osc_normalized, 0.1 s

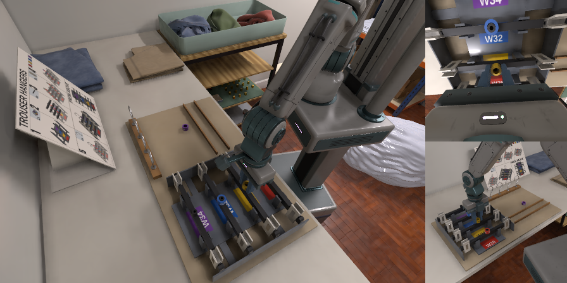R 425 329 101, 0 0 -100, 30 -96 0, 23. Base. Camera 602 630 647, -16 -64 -75, -98 20 4

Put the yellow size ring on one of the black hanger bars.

[0.000, 0.001, -0.017, 0.000, 0.000, 0.000, 0.99, 0.000, 0.000, 0.000]
